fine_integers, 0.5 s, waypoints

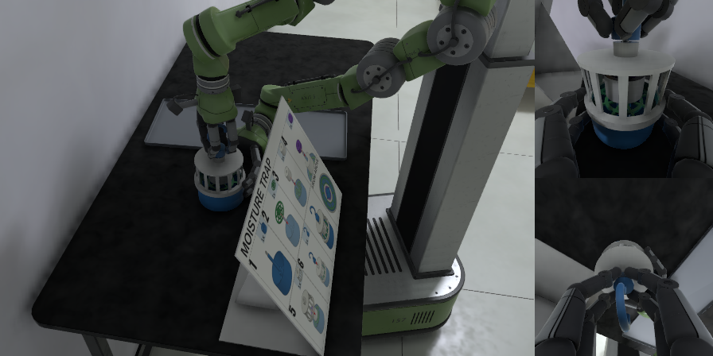R 511 195 142, 0 0 -100, 30 -95 0, 3, tips 19 -10 146, 18 9 146, -18 11 147, -18 -10 146. L 503 183 42, 57 80 -21, 82 -58 0, 103, tips 18 61 148, 18 -58 147, -18 -54 147, -18 55 147. Base. Camera 521 1006 823, -10 -72 -69, -99 13 1
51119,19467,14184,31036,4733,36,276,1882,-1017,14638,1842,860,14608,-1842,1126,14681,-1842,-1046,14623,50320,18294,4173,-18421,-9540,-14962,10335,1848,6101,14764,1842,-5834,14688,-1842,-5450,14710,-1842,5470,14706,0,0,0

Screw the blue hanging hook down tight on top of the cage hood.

51122,19484,14032,30411,7738,4,2264,1887,-1980,14625,1842,2005,14661,-1842,1829,14665,-1842,-1972,14604,50403,18323,4163,-18417,-9518,-14961,8839,1842,4816,14904,1842,-3514,14755,-1842,-3335,14693,-1842,3317,14703,3,0,-1
